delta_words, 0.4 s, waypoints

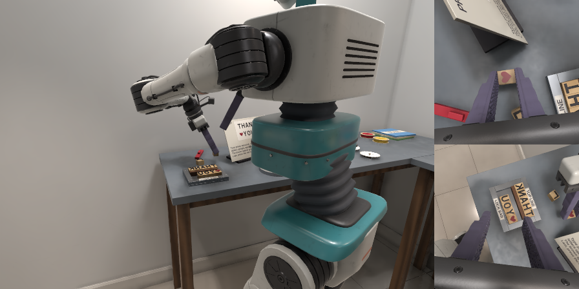R 26 165 785, -46 89 3, 14 4 99, 52. L -14 315 969, 44 89 11, 22 1 -98, 27. Base. Camera 1174, 0 29 96, 100 1 0

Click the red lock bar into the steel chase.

R left 2 down 2 away 5 tipaway 0 L left 22 up 36 near 54 ccw 2 close 6 B500500500
